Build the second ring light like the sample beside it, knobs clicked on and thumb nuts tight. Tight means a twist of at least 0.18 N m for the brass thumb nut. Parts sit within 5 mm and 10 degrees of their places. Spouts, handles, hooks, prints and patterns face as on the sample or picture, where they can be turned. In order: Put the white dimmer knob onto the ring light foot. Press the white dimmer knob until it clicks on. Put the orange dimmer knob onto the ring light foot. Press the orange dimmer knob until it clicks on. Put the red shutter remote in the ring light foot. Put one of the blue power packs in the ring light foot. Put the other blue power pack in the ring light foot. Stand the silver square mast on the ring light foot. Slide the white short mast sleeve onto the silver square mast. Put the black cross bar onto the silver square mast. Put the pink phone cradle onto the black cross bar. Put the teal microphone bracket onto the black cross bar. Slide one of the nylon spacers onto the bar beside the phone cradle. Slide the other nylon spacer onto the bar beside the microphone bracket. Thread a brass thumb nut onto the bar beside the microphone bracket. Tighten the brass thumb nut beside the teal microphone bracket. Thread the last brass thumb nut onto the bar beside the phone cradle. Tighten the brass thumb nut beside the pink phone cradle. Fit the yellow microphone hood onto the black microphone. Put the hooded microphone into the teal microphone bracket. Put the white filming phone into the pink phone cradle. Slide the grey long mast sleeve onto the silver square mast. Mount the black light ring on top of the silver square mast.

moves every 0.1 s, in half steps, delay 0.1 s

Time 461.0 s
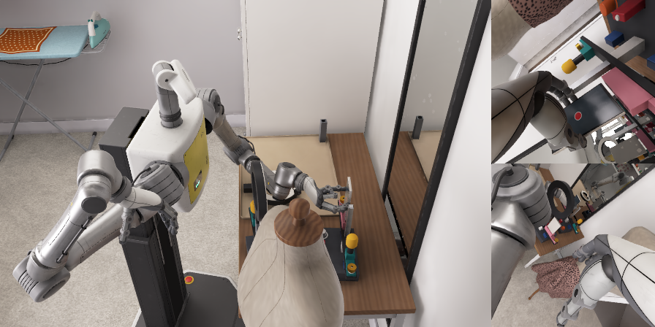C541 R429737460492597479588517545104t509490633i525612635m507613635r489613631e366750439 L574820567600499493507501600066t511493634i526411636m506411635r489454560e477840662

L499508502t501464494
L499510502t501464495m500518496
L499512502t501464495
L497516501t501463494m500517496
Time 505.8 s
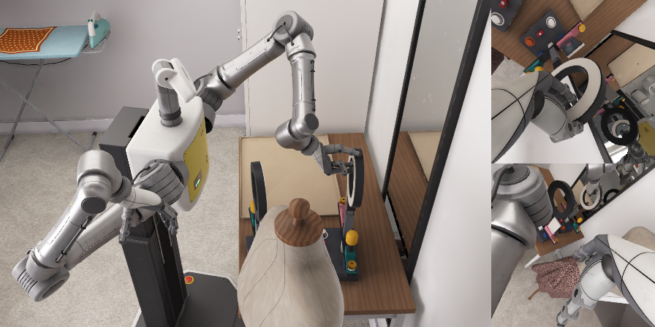C541 R429737460492597479588517545104t509490633i525612635m507613635r489613631e365749440 L575761550600500493500400501025t515471634i526429635m508429635r489454560e529685617

L497508503t501456480
L499508504t501456480
L499510504t501456480
L497510501t500456480
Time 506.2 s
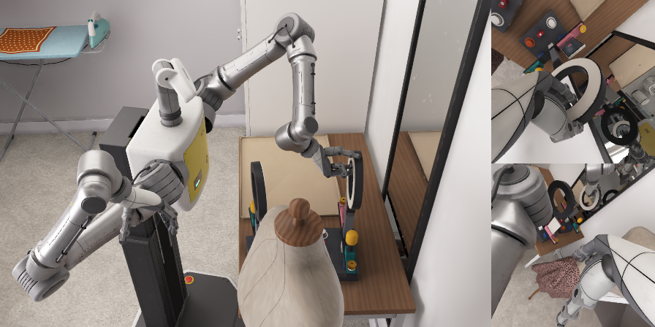C541 R429737460492597479588517545104t509490633i525612635m507613635r489613631e365749440 L575763550600500493500400501025t515471634i526429635m508429635r489454560e530686617

L497508501t500456480e500502487
L497506503t500456480
L497504503t500456480
L497504503t500456480
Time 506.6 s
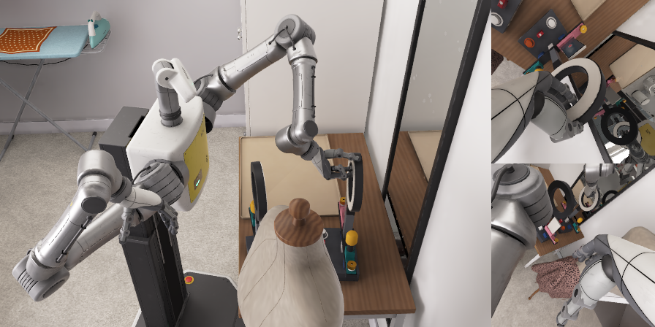C541 R429737460492597479588517545104t509490633i525612635m507613635r489613631e365749440 L575765550600500493500400501025t515471634i526429635m508429635r489454560e530686615

L499504504t500457480
Lt500456480
Lt500456480
Lt500456480
Lt500456480
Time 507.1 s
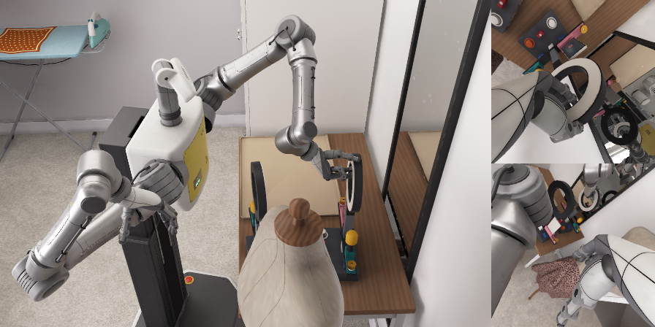C541 R429737460492597479588517545104t509490633i525612635m507613635r489613631e365749440 L575765550600500493500400501025t515471634i526430635m508429635r489454560e530686615

L499498504t500456480
Lt500456480
Lt500456480
Lt500456480
Lt500456480
Lt500456480
Lt500456480
Lt500456480
Lt499466487i498515495m498516493
Lt499488497i500505499m499506498
L499502502t500501500i500499500m501500500
Lm501500500
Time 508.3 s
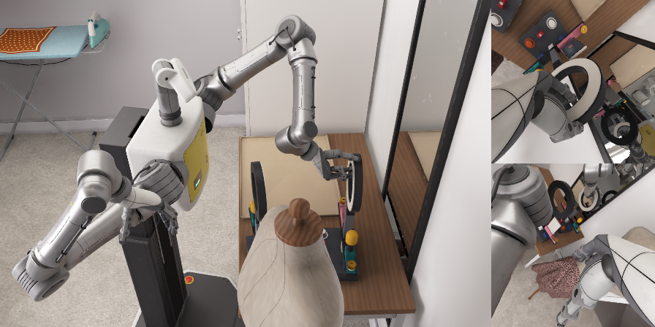C541 R429737460492597479588517545104t509490633i525612635m507613635r489613631e365749440 L575765550600500493500400501027t515472634i526429635m507428635r489454560e530686615

Li500499500m500499500
Lt500499500i500499500m500499500
Lt500501499i500497500m500497500
Lt499505499i500493500m500494500r500501503
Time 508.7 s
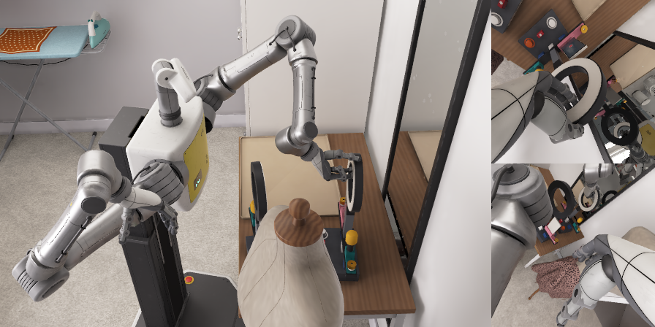C541 R429737460492597479588517545104t509490633i525612635m507613635r489613631e365749440 L575766550600500493500400501031t514475634i526428635m508427635r489454560e530687615

Lt499506499i500492500m499493500r500502506
L497498503t499504500i500495500r500503507
Lt500500501i500499500r500501506
Lr500500505
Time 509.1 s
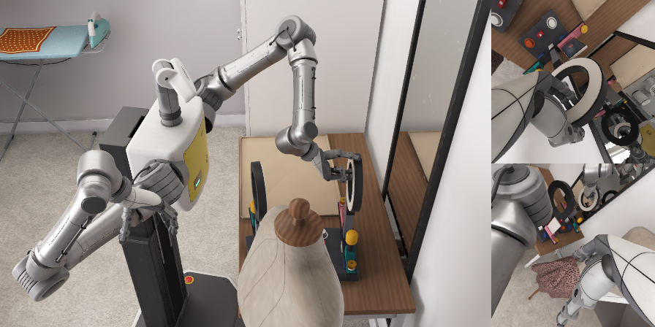C541 R429737460492597479588517545104t509490633i525612635m507613635r489613631e365749440 L575766550600500493500400501044t514480633i526420635m507420635r489457567e530687615

hold
Lt500499500
hold
hold
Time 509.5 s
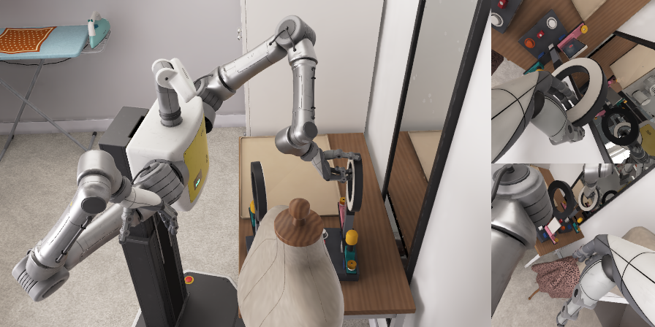C541 R429737460492597479588517545104t509490633i525612635m507613635r489613631e365749440 L575766550600500493500400501042t514479634i526420635m507420635r489456571e530687615

hold
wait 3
L497498503
L488498504
L473496503
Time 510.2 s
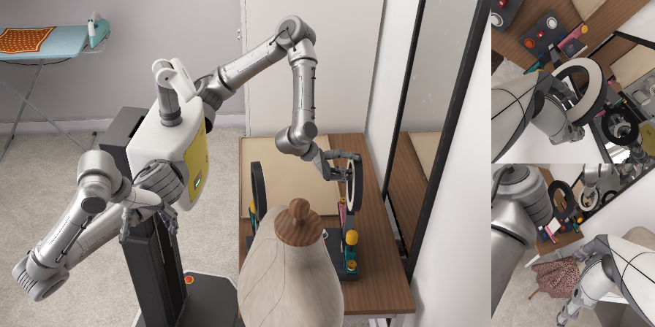C541 R429737460492597479588517545104t509490633i525612635m507613635r489613631e365749440 L575766550600500493500400501042t514479634i526420635m507420635r489456571e530686615

L451486506
L433474504502500501500
L431464484507502505500e469468479
L441462458511506510500e470472466
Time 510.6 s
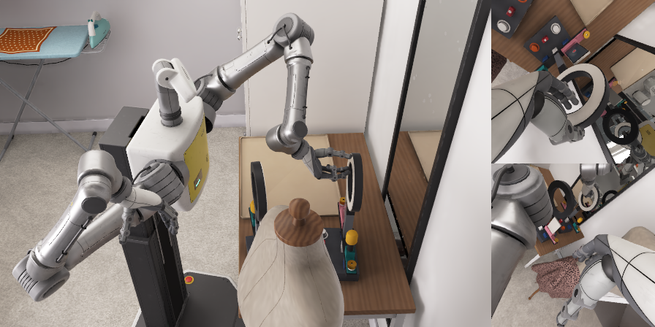C541 R429737460492597479588517545104t509490633i525612635m507613635r489613631e365749440 L564763550600501493501400500042t514479634i526420635m507420635r489456571e526682613

L465480426516508514500e485494446
L489504405517508517500e501518424
L505524396519510517500e509538414
L511530396521512518500e510546417
